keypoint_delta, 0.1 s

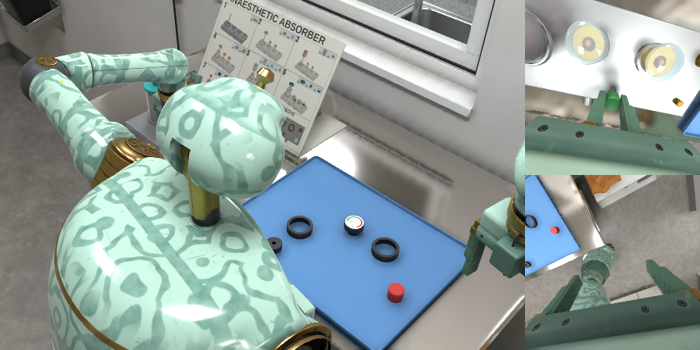R 310 632 491, 0 100 0, 55 0 -84, 110. L -203 920 1182, 0 100 0, 70 0 -71, 23. Base. Camera 993, 0 66 75, 100 0 0

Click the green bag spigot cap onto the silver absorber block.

R500500500 L500505500492501509509501492 B500500500
